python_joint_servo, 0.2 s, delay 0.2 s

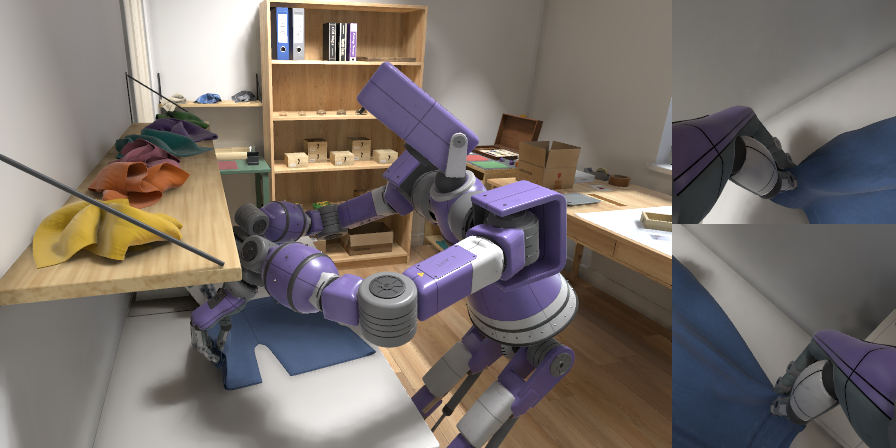R joints 75 44 -38 95 44 -73 24, 612 -242 856, 0 0 -100, 99 13 0, 1, tips 16 35 125, 22 51 126, 6 52 126, -13 48 122. L joints 109 23 -81 85 44 -80 70, 640 49 891, 0 1 -100, -99 -13 0, 0, tips 16 -37 125, 22 -51 126, 6 -50 125, -12 -47 122. Torso joints 371. Base. Camera 659 909 1460, -29 -90 -33, -95 30 2
right.servo_j([1.317, 0.764, -0.661, 1.657, 0.775, -1.283, 0.420])
right.gripper.move(0.001)
right.move_thumb(0.016, 0.035, 0.125)
right.move_index(0.022, 0.051, 0.126)
right.move_middle(0.006, 0.052, 0.126)
right.move_ring(-0.013, 0.048, 0.122)
left.servo_j([1.894, 0.395, -1.409, 1.481, 0.763, -1.402, 1.226])
left.gripper.move(0.000)
left.move_thumb(0.016, -0.037, 0.125)
left.move_index(0.022, -0.051, 0.126)
left.move_middle(0.006, -0.050, 0.125)
left.move_ring(-0.012, -0.047, 0.122)
torso.move(0.371)
base.move(0.000, 0.000, 0.000)

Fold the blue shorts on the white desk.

right.servo_j([1.302, 0.806, -0.640, 1.739, 0.797, -1.323, 0.450])
right.gripper.move(0.000)
right.move_thumb(0.020, 0.073, 0.106)
right.move_index(0.018, 0.029, 0.115)
right.move_middle(0.005, 0.041, 0.120)
right.move_ring(-0.012, 0.047, 0.122)
left.servo_j([1.911, 0.435, -1.395, 1.633, 0.780, -1.502, 1.291])
left.move_thumb(0.020, -0.074, 0.106)
left.move_index(0.018, -0.028, 0.115)
left.move_middle(0.005, -0.040, 0.120)
